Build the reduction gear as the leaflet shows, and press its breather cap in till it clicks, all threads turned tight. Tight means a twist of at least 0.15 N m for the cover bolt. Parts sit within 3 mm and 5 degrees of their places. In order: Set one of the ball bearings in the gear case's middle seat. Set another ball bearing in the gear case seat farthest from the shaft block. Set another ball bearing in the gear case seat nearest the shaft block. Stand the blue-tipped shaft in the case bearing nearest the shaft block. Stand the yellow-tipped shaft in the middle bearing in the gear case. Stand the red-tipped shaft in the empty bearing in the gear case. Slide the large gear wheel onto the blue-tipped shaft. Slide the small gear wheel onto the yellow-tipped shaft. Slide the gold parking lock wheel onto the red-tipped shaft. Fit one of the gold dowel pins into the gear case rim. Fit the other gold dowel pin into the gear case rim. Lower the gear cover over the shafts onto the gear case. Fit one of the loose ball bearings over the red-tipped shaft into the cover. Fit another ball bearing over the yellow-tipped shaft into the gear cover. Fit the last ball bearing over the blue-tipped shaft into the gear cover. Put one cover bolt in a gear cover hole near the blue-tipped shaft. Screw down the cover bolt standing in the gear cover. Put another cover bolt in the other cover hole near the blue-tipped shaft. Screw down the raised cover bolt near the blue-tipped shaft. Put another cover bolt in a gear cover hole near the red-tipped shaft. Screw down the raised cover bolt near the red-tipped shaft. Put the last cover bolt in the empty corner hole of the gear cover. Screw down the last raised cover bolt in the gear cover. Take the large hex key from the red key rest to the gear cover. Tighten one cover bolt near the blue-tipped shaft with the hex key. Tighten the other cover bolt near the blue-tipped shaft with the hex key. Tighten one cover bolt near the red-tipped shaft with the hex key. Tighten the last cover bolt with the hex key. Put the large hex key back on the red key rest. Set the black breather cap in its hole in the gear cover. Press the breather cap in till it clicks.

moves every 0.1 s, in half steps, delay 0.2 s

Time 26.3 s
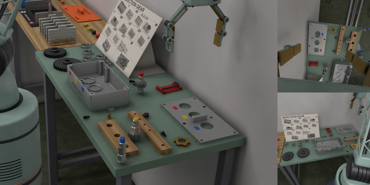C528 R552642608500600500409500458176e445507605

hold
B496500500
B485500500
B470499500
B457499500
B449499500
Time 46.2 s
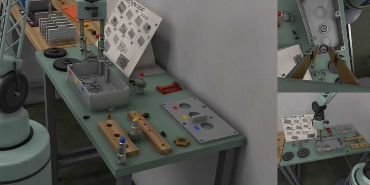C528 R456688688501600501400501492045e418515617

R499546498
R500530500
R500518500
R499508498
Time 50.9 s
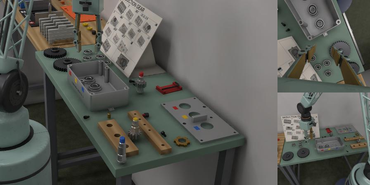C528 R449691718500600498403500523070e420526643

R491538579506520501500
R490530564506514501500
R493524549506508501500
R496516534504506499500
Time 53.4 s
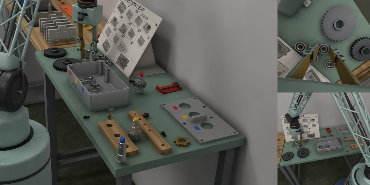C528 R445710744500600500409500542046e422540665

R502462499500500500490
R502434493
R505414483
R510416461
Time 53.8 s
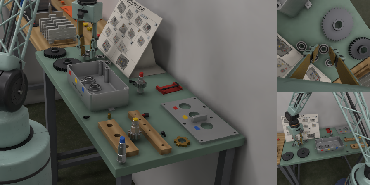C528 R445702743500600500409500542045e421537661

R519432434
R524458412
R527480399498500501500
R529496398
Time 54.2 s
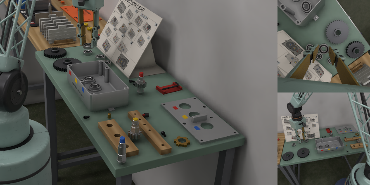C528 R449688730500600501409499542045e420527644

R530500397
R529502395
R527502396
R527500396
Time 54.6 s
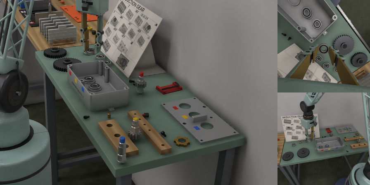C528 R455687707499600502409498542045e421520629

R529500395
R528500394
R527500396
R527502396
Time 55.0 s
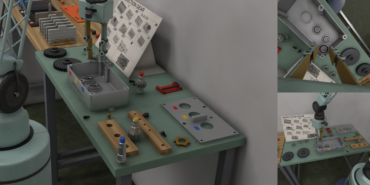C528 R462687684499600502409498542045e421515615

R529502395
R527510396
R527522399
R522540419
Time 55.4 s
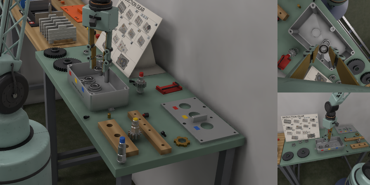C528 R467688665499600502409498542045e421513605

R513554446
R507558474
R504548489
R500534497
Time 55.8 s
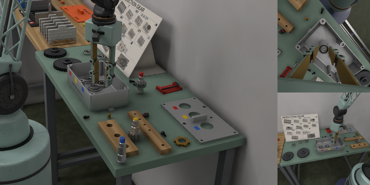C528 R471699649499600501409499542045e428514604

R500522500
R500510500
hold
hold
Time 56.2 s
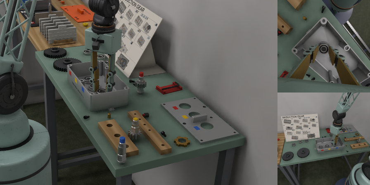C528 R471704649500600500409500542045e432516609

hold
R501502502
R501506502
R500508500
R499508498
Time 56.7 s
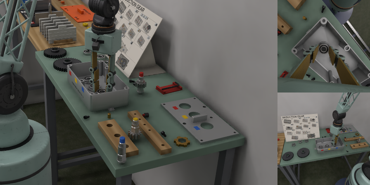C528 R471704649500600500409500542045e432516609

R500508500
R501508502
R500506500
R499506498
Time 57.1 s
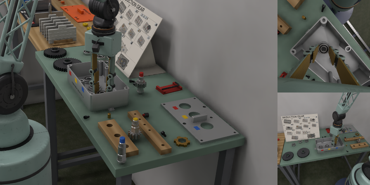C528 R471707649500600500409500542045e434517611

R500506500
R500508500
hold
hold
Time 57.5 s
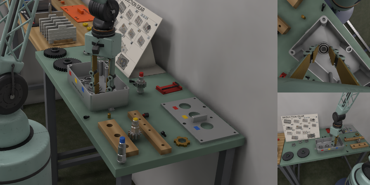C528 R471708649500600500409500542045e435518611

R500500500
hold
hold
hold
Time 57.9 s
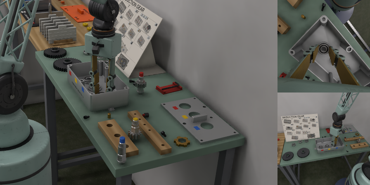C528 R471708649500600500409500542045e435518612

R500500500500500500512
hold
hold
hold
hold
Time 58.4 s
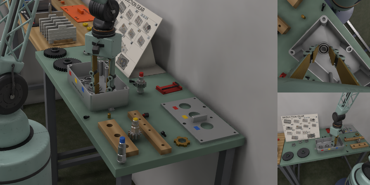C528 R471708649500600500409500542056e435518612

hold
R500492500
R500472500
R500448497
R502424496
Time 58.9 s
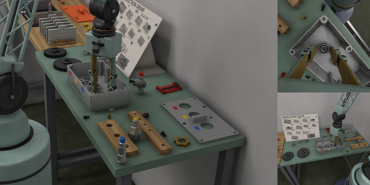C528 R471705649500600500409500542057e433516609

R504412486
R509414467
R518428445
R522454421
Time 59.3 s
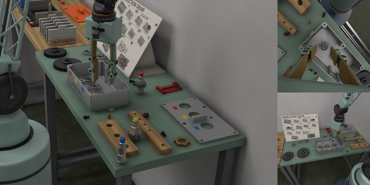C528 R472690646500600500409500542057e423512598

R526480408
R527496402
R526500400
R526502400
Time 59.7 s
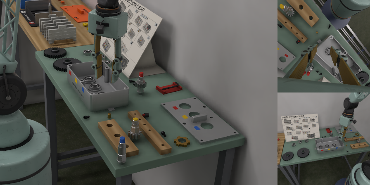C528 R477681629499600502409498542057e413509584

R524502402
R522502406
R522502409
R521502407
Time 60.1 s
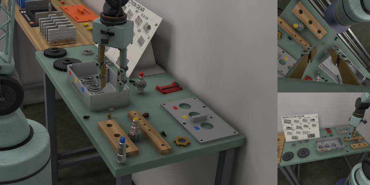C528 R483681606499600503409497542057e411508576

R519502408
R518504407
R518504407
R518502404
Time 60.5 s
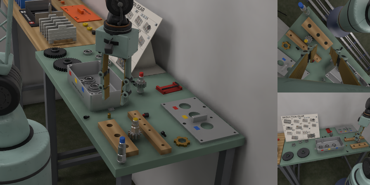C528 R488682586499600503409498542057e412508573

R518502404
R517504402
R518502401
R517502409
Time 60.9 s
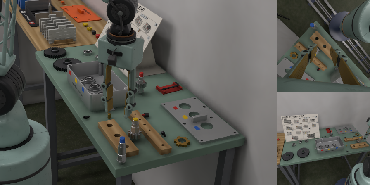C528 R492682565499600503409498542057e415508569

R513502423
R510502438
R508502453
R507502467
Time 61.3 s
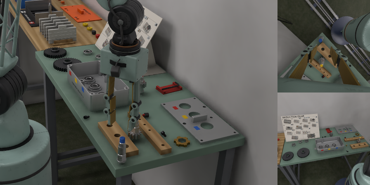C528 R494682550500600503409498542057e418509565

R504502479
hold
R500500497
hold
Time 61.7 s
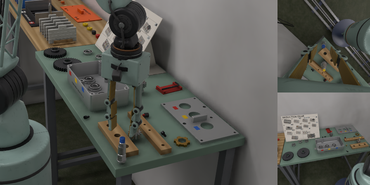C528 R496682543500600501409499542057e420509563

hold
hold
R502518499500500500487
R500536497
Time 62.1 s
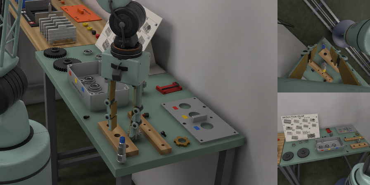C528 R496682543500600500409500542057e420509564

R499544498
R497540500
R500532500
R500524500
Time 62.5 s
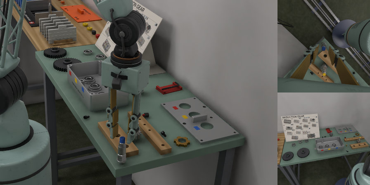C528 R495691543499600500409499542044e429511561

R500514500
R503510500
R500504500
hold
